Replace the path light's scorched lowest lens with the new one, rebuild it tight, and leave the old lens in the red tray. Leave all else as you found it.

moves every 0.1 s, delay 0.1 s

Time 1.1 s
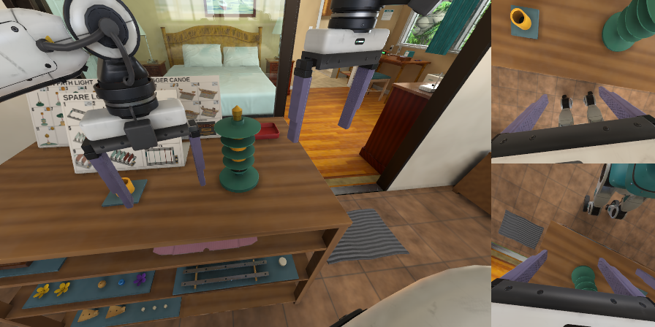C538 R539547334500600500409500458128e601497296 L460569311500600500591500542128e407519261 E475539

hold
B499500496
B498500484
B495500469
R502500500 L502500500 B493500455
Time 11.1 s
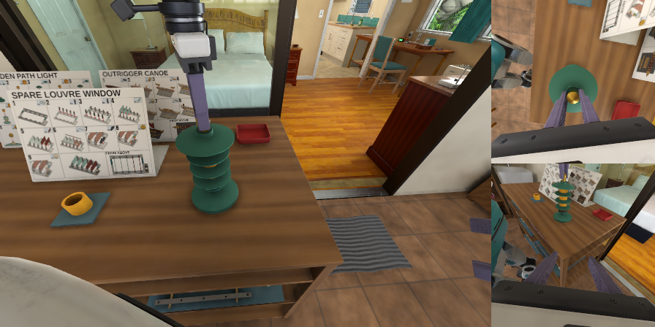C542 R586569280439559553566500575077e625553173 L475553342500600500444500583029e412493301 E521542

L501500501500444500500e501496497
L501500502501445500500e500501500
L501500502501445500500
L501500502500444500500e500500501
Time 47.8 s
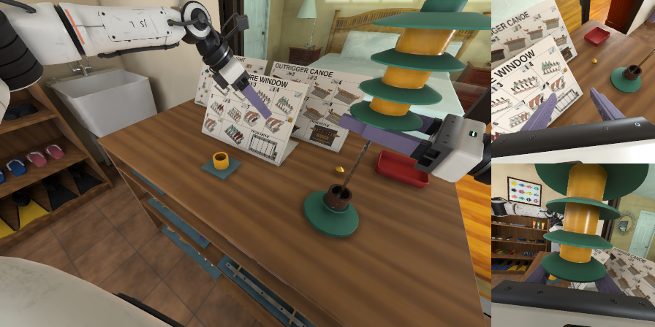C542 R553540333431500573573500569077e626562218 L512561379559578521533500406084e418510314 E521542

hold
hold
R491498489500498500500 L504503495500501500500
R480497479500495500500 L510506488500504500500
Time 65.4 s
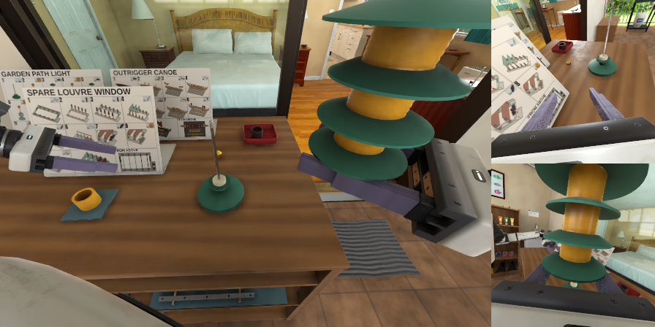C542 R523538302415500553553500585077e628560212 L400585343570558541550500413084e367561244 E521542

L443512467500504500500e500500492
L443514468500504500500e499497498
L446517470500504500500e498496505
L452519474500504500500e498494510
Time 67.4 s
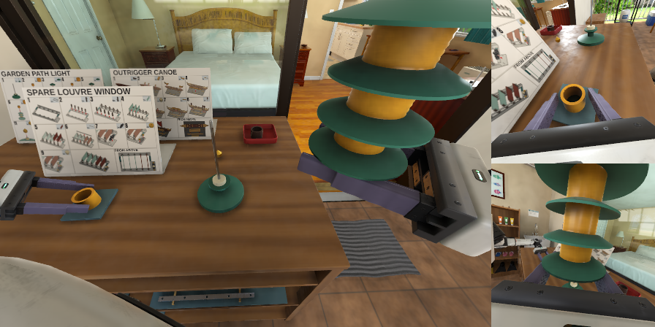C542 R523538302415500553553500585077e628560212 L382610332574557535542500409074e369566244 E521542

hold
hold
hold
hold
hold
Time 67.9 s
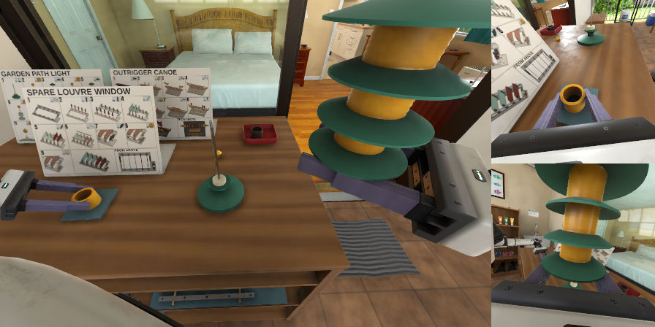C542 R523538302415500553553500585077e628560212 L382610333574557534542500409054e369566244 E521542

hold
L500500500500500500494
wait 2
L500485500
L501472499
L507471499500502500500e498494498
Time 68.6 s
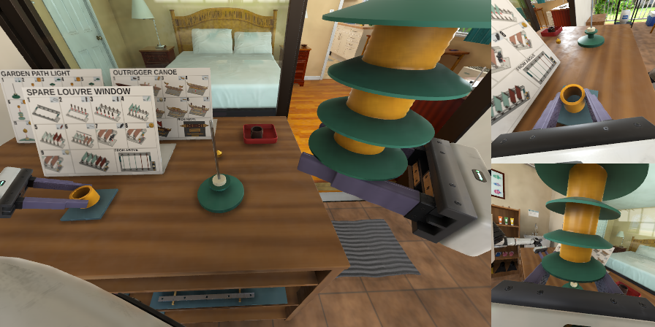C542 R523538302415500553553500585077e628560212 L382604332574558535542500409054e368564243 E521542

L516476500500505500500e499497502
L532476503500510500500e498494509
L546475505499515501500e497489518
L553472506500517501500e496485525
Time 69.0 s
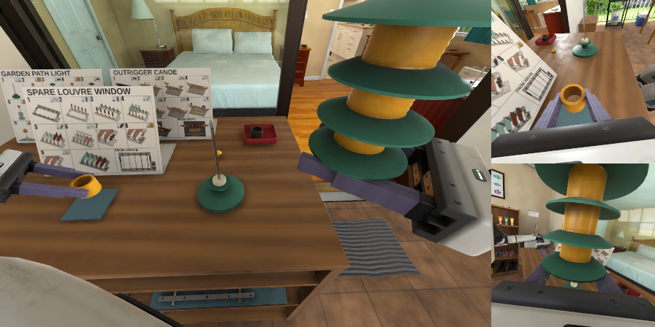C542 R523538302415500553553500585077e628560213 L395594334577559524529500404054e368561247 E521542

L554470507500517500500e498485528
L553468507500515499500e499484530
L551466507500514499500e500480531
L549464506500512499500e502480530
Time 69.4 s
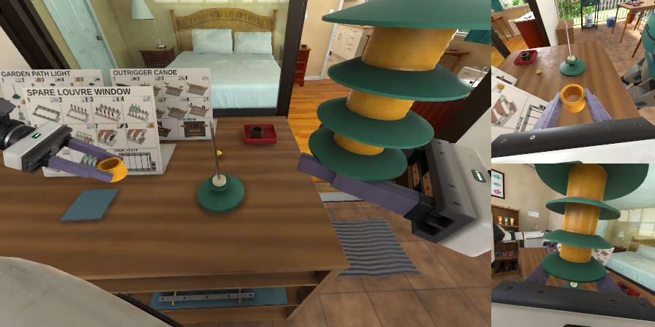C542 R523538302415500553553500585077e628560212 L418580337581559504506500400054e367553260 E521542

L548461506501510499500
R500499499 L546459505501508499500
L545458503500506498500
L545457503500504498500
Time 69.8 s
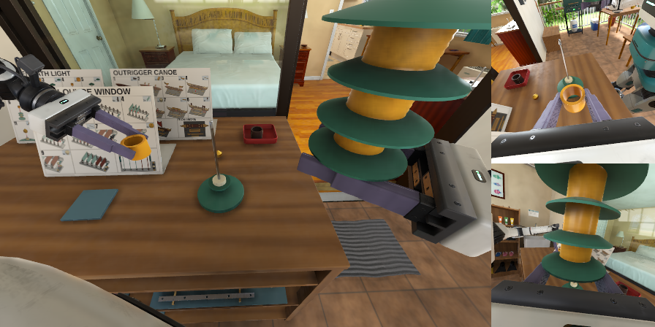C542 R523538302415500553553500585077e628560212 L439562339581558494493500400054e369543272 E521542

L546457502500503499500
L547459502500502499500
L549463502500501499500
L553469502500501499500
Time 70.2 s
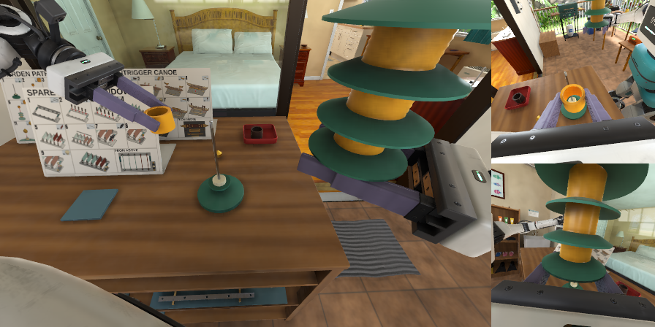C542 R523538302415500553553500585077e628560212 L460545340581558491489500401054e374532283 E521542

L555477503e518472522
L549486504
L538493504
L520498502
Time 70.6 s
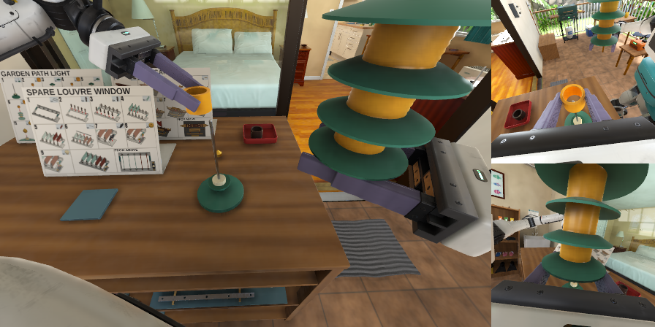C542 R523538302415500553553500585077e628560212 L481538342581558490488499401054e382521292 E521542

hold
L499500500
hold
hold
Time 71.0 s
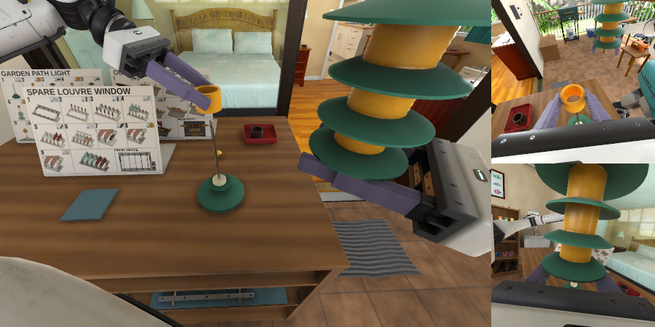C542 R523538302415500553553500585077e628560212 L482538342581557491489500401054e382521292 E521542

L499520500
L499541501
L499555501
L499561500
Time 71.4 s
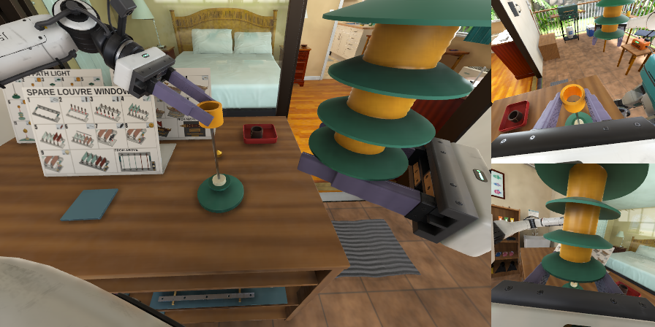C542 R523538302415500553553500585077e628560212 L482553342581557490488500401054e380526291 E521542

L500564500e496514498
L499564500e498509499
L499560500
L500553500
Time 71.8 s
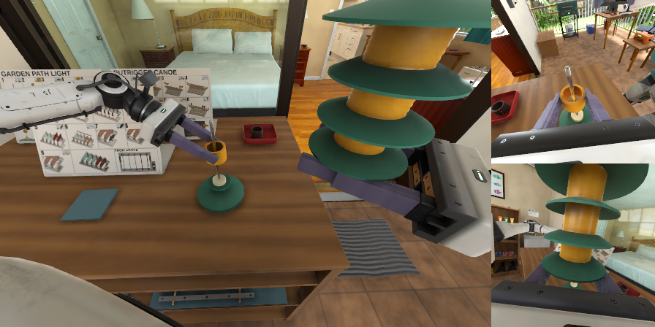C542 R523538302415500553553500585077e628560212 L482580342582557490488500401054e379531291 E521542

L500538500
L499524499
L499515499
L500511500
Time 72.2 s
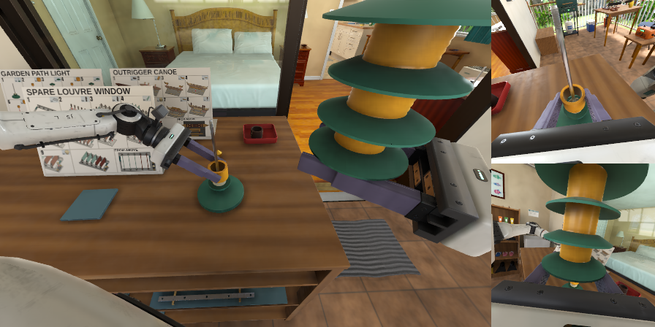C542 R523538302415500553553500585077e628560212 L482593342581557491489500401054e381534293 E521542

L500510500
L500509500
L500506500
L500502500501500500524
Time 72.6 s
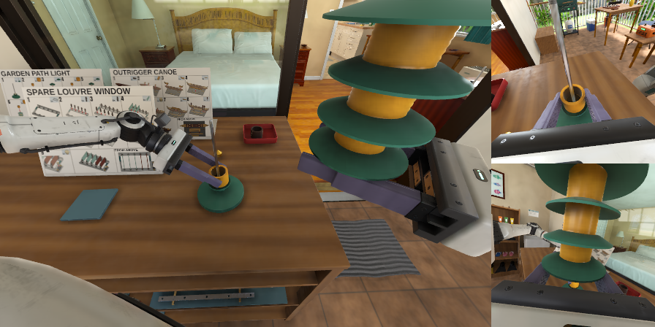C542 R523538302415500553553500585077e628560212 L482597342581557491489500401054e381534294 E521542

hold
L500500500500500500500
hold
hold
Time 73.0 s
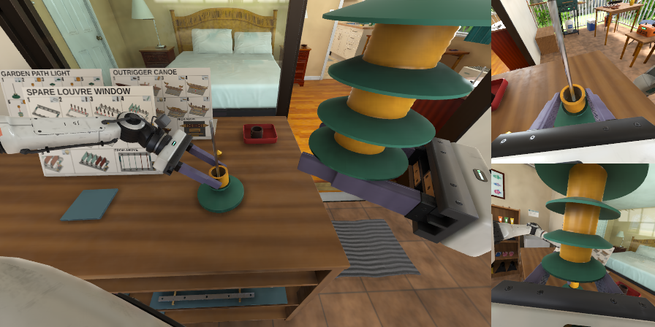C542 R523538302415500553553500585077e628560212 L482597342581557491489500401078e381534294 E521542

hold
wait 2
L484489501
L470479503
R499499500 L468477504501500500500
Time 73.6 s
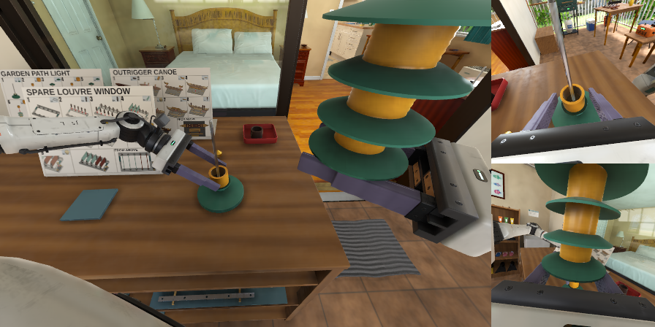C542 R523538302415500553553500585077e628560212 L478594342581557491489500401078e378535290 E521542

R497499502 L475482505503502501497
R491499509 L483486510510507503500
R482499516500501500500 L490490516518513505500
R474500523500502500500 L494492522524518507500
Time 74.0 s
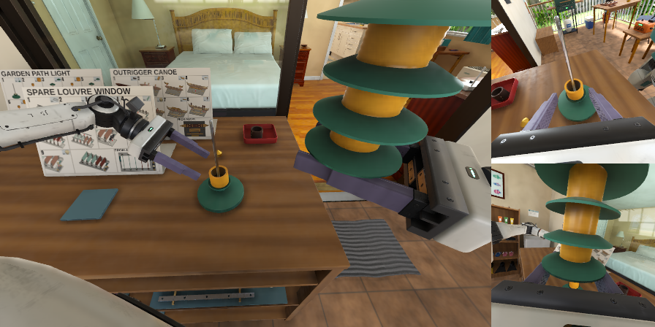C542 R520538305416500553553500584077e627558219 L468586346579561492482511402078e377534289 E521542

R471501528 L497493525528521508500
R469501528500501499500e484492545 L499493526529524508500
R468500528500502499500e476513544 L499493527529525509497
R468499529500502500500 L500494527527526509500
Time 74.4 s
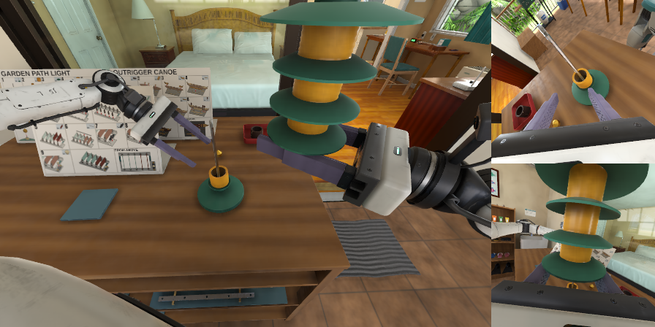C542 R507539316416500555555499584077e620557238 L467584357569572494449543426072e384529297 E521542

R469500530500502500500 L501494528526526510500
R470500530500502500500 L501495528525527510500
R469500529500502500500 L501493529524529510500
R469499529500502500500 L501494530522530511500
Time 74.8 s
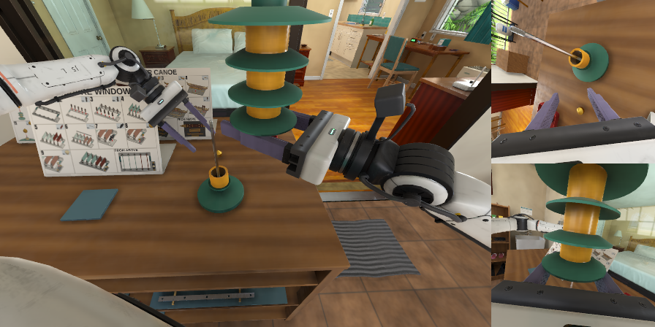C542 R493539329418500557557500582077e606565253 L467581369556583498420553473072e394525305 E521542

R469499529500503500500e464507527 L502493531521530511497
R469500529 L502492533520530511500
R469500527500502500500 L502491535518530512500
R474500524 L502492535514527511500
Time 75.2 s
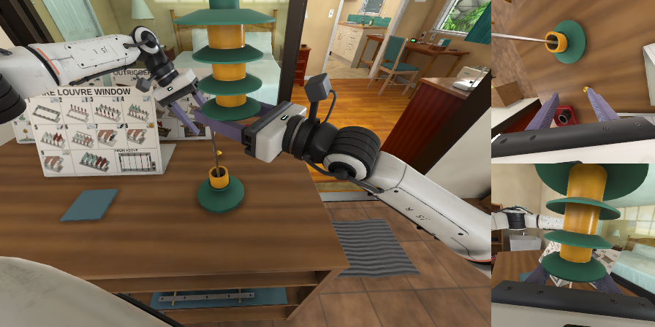C542 R479540342419500559559500581077e590566264 L468578383542591503412539527069e411522315 E521542

R480499519 L503491534511522509500
R486498514500501500500 L502494524507513505500
R490498509 L501496512503505502500
R495498505500501500500
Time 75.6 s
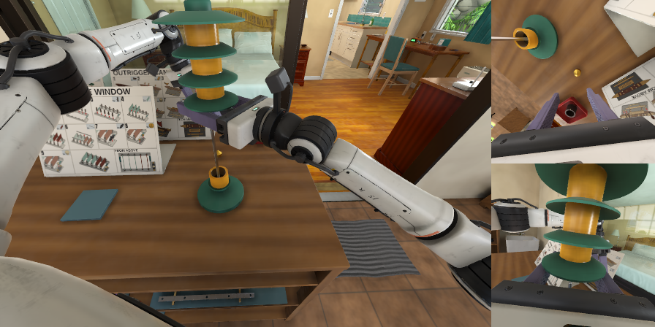C542 R470541349420500560560500580077e582565269 L468575395533594504420525555069e428522320 E521542

R498498501
L500499501
hold
hold
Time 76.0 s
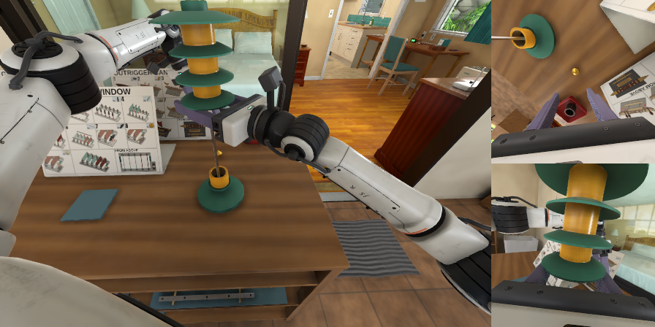C542 R469541350420500560560500580077e581566269 L468575396532594505420525555069e429522320 E521542

R498510500
R497522501
R498529501e499513495
R499525500e501511495
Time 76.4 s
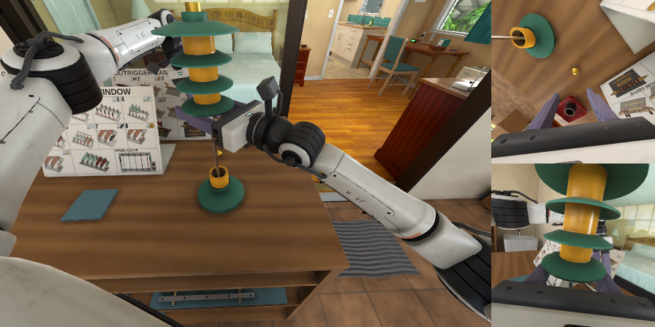C542 R469547351420500560560500580077e581570267 L468575396533594505420525555069e429522320 E521542

R500520499e501509495
R501513499e501505497
R500510499e501503498
R500510500
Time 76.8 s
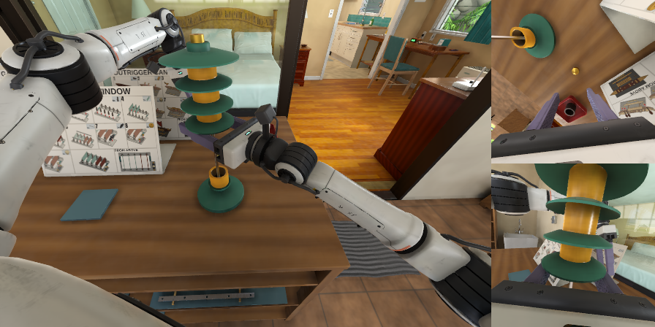C542 R469555350420500560560500580077e581573266 L468575396533594505420525555069e429521320 E521542

R500505500
hold
hold
hold
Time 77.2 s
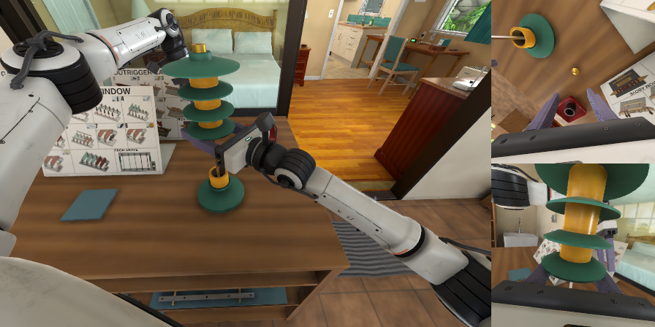C542 R469558350420500560560500580077e581574265 L468575396533594505420525555069e429521320 E521542

R500512500
R500525500
R500533500
R499530499
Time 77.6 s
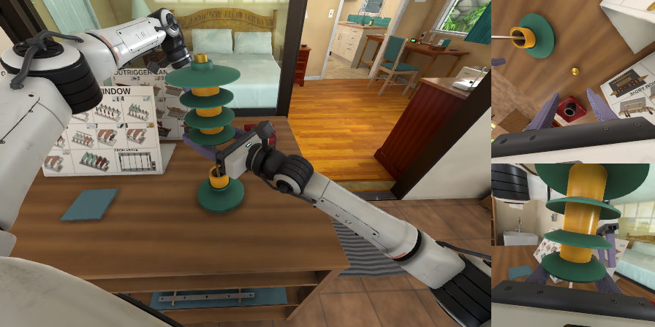C542 R469565351420500560560500580077e581577263 L468575396533594505420525555069e429521320 E521542

R500531499
R500531500
R500532500
R499531500
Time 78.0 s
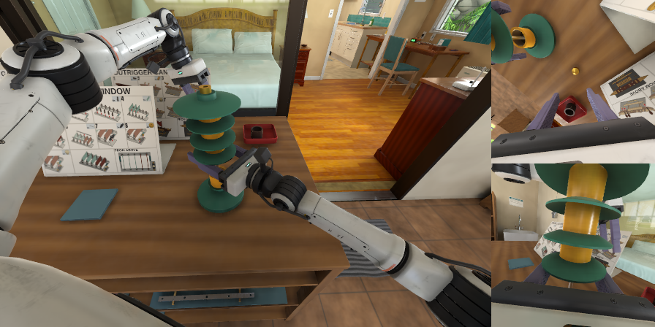C542 R469579350420500560560500580077e580581261 L468575396533594505420525555069e429521320 E521542

R499530500
R500530499
R500525499
R500519500
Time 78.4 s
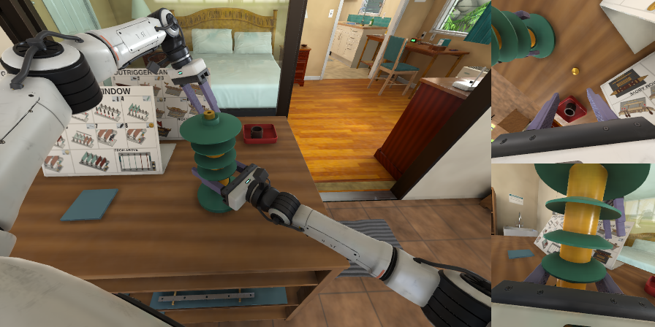C542 R469593350420499560560500580077e579582261 L468575396532594505420525555069e429521320 E521542

R500515500
R500513500
R500508500
hold
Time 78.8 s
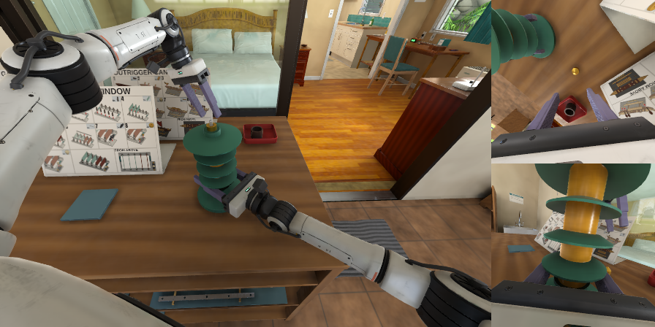C542 R469599350420499560560500580077e577583261 L468574396533594505420525555069e429521320 E521542

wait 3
R500501500
hold
R500501500
R500501500
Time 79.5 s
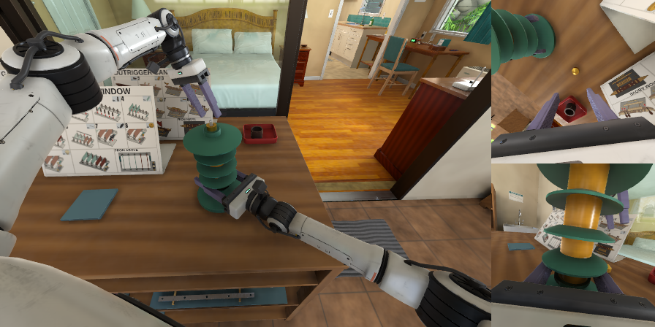C542 R469599350420500560560500580077e577583261 L468575396533594505420525555069e429521320 E521542

hold
hold
R516500488
R532500476e534511474
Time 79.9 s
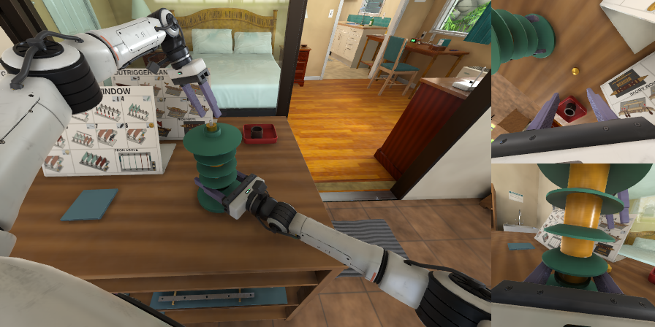C542 R471600348420500560560500580077e580583259 L469575396533594505420525555069e430521320 E521542

R542500469e542509467
R543499467e543501468
R544497468e544493469
R544492470e543485471
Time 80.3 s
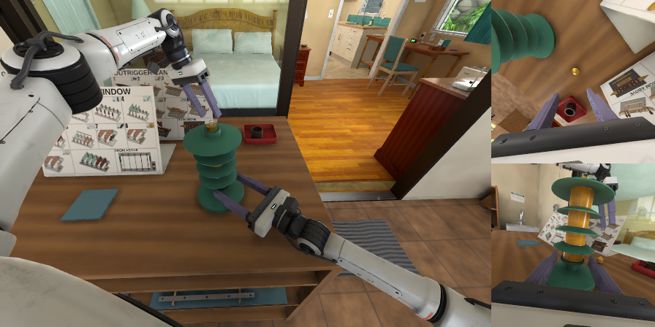C542 R490599335421501561561500579077e598585245 L468575396533594505420525555069e429521320 E521542

R546479473e544474473
R548466476e545462474
R550461478e544451475
R551460479
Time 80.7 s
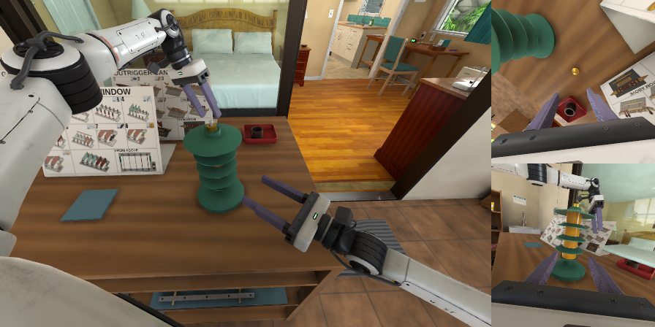C542 R510587324421501561561500579077e617571233 L468575396533594505420525555069e429522320 E521542

R553461479
R553463480
R549468481
R542474483 L500501500500500500497
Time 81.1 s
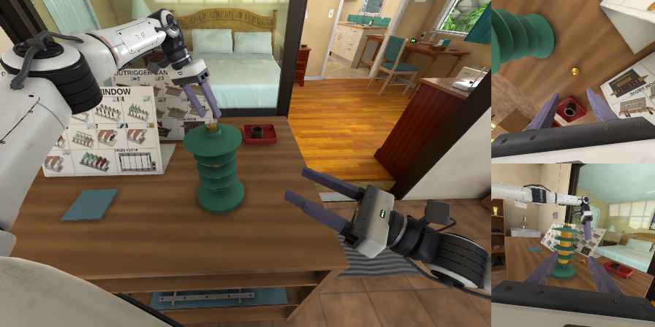C542 R533572316421500561561500579077e629547219 L468575396533594505420525555069e429522320 E521542

R527483489 L502509498500499502500
R512492495 L504521496499498504500
L507539491497494512500
R501500500 L508553488494489520500
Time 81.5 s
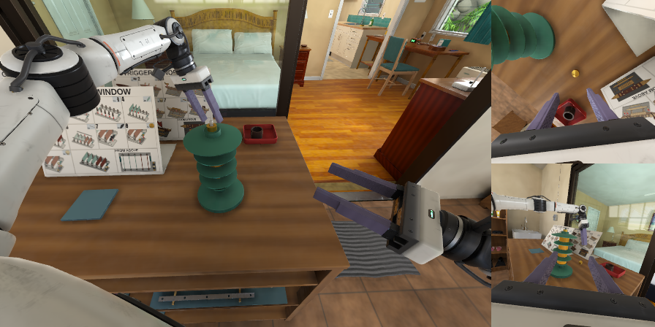C542 R540567313420500560560500580077e631541212 L470584394524597504416519551066e429523321 E521542

R501500500 L507552489495489521494e533510506
L503542493497492516500
L501523497499496509500
L500508499
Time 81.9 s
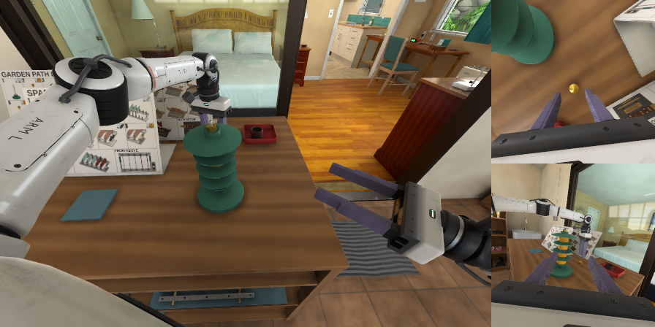C542 R540567313420500560560500580077e631541212 L472602391500600500408500539060e441528323 E521542

hold
hold
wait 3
R500499500 L500500500
hold
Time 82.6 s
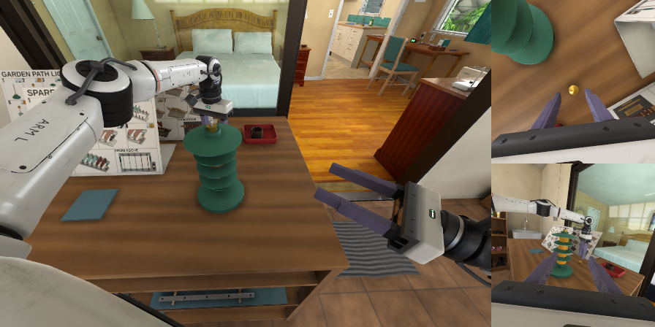C542 R540567313420500560560500580077e631541212 L472602391500600500408500539060e440528323 E521542

hold
hold
L500510501500500500494
L499519501500500500488
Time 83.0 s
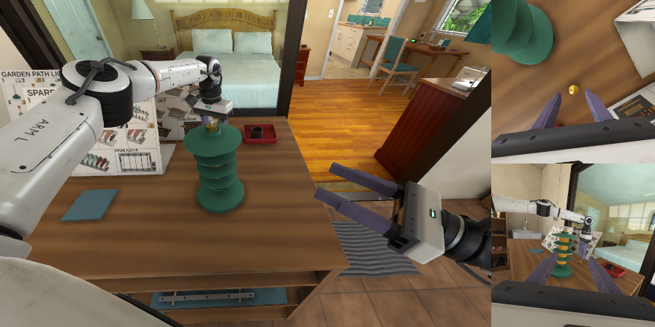C542 R540567313420500560560500580077e631541212 L472603391500600500408500539060e441529323 E521542

L499524501
L499522501
L500522500
L500519500
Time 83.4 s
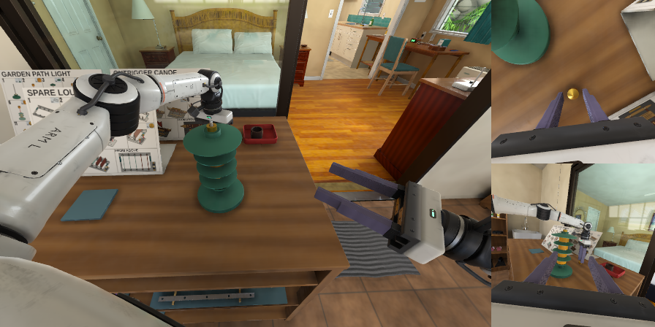C542 R540567313420500560560500580077e631541212 L472613391500600500408500539048e441534323 E521542

L500512500
hold
hold
L500500500500500500470
hold
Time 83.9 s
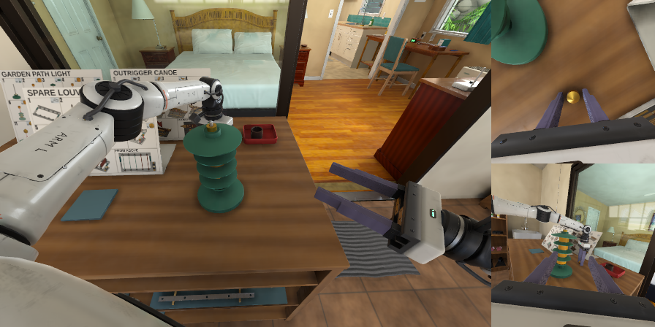C542 R540567313420500560560500580077e631541212 L472616391500600500408500539048e442536323 E521542

L500501500
hold
hold
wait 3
L500480500500499500500
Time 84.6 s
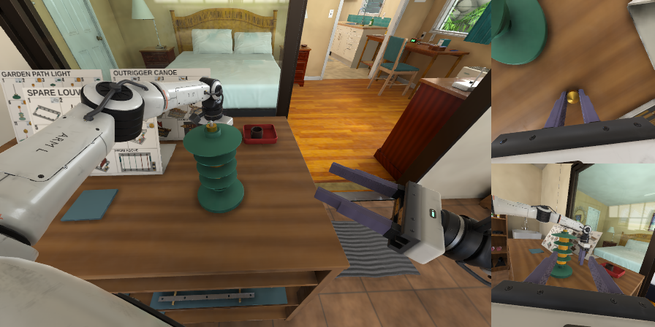C542 R540567313420500560560500580077e631541212 L472617391500600500408500539029e442536323 E521542

L501459499500495500500
L503444493500484500500
L504440487500473500500
L505439483500463500500
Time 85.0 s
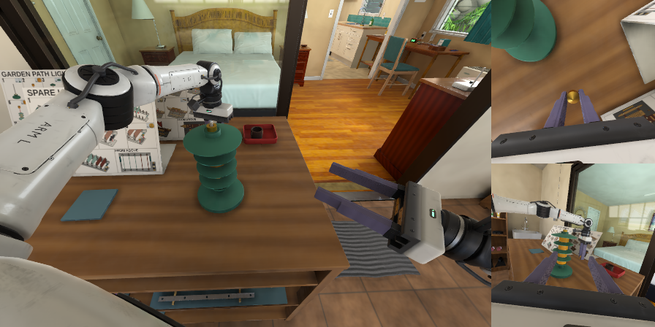C542 R540567313420500560560500580077e631541212 L473599389500600501403500524029e437524322 E521542

L506440478499457499500e490461489
L506441475499454500500e492463487
L506442472499452500500e492465486
L506444470499451500500e492466483
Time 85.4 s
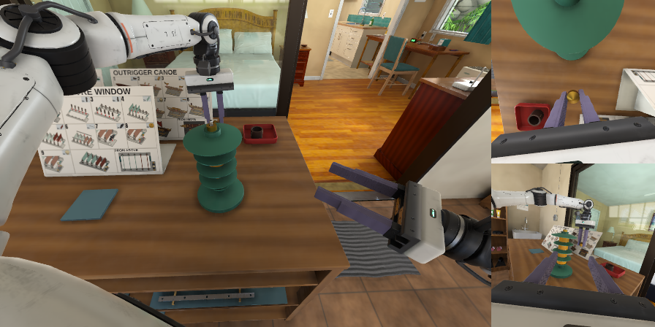C542 R540567313420500560560500580077e631541212 L475572380500600501408500460029e432507316 E521542

L506445467499451500500
L506447464499451500500
L506449461499451500500
L505455457499452499500
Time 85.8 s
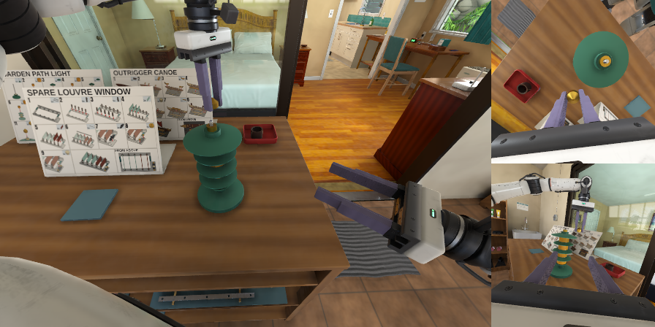C542 R540567313420500560560500580077e631541212 L478549365500600501459501409029e429493307 E521542

L504463454499454499500
L502481459499462500500e487479477
L501500467499473500500
L501518479498484500500
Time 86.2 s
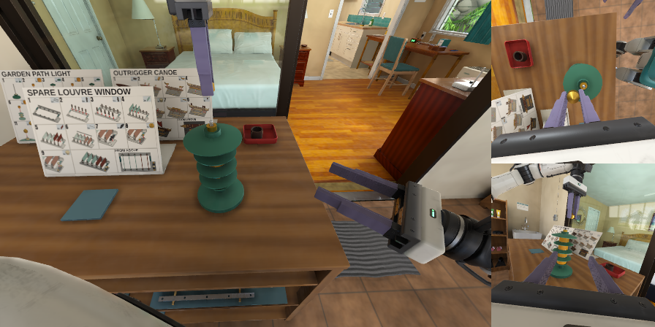C542 R540567313420500560560500580077e631541212 L479537347500600501519501402029e422484298 E521542

L500526489499492500500
L500519496
hold
L500500499
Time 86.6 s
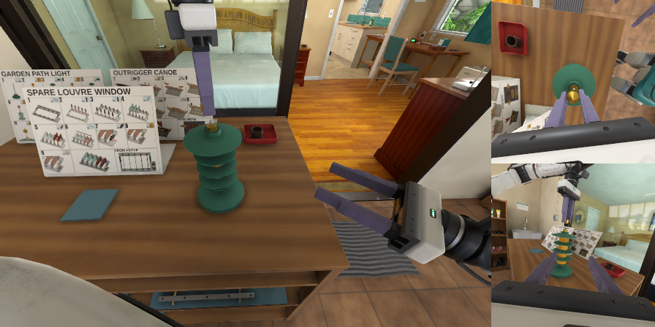C542 R540567313420500560560500580077e631541212 L479545343500600500530501405029e419485298 E521542

hold
L500500500
L501504500
L502508499
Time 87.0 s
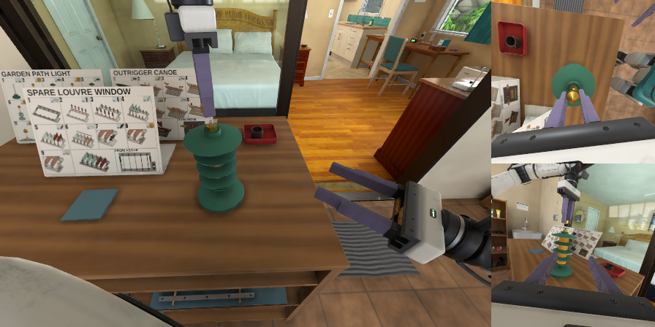C542 R540567313420500560560500580077e631541212 L479545342500600500530500405029e419486298 E521542

L502510499
L501510500
L500510500
L500510500
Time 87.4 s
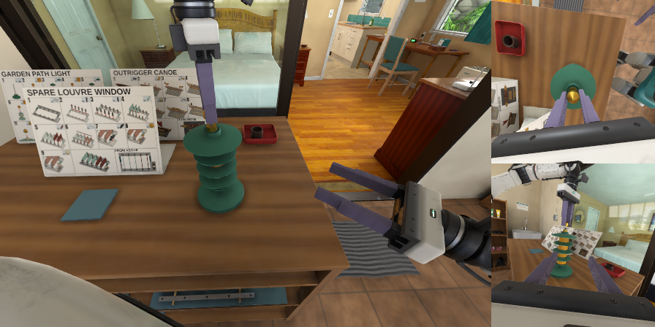C542 R540567313420500560560500580077e631541212 L479550342500600500530501405029e418487299 E521542

hold
L500502499
hold
L500500499499500500500
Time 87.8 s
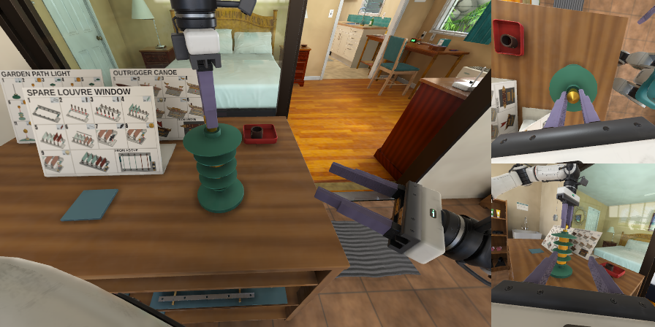C542 R540567313420500560560500580077e631541212 L480552342500600500530500405029e418487299 E521542

hold
hold
L500500499500525500500
L500500499500549500500
L500500499499558500500e496511507
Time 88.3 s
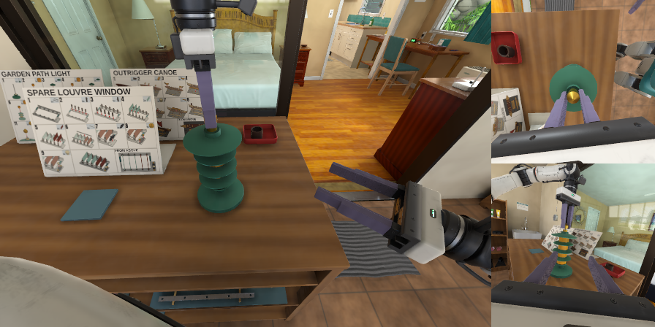C542 R540567313420500560560500580077e631541212 L480552342500600500495500400029e417489301 E521542

L500500499499559500500
L500500500500559500500
L500500500500559500500
L500500500500559500500e498509507
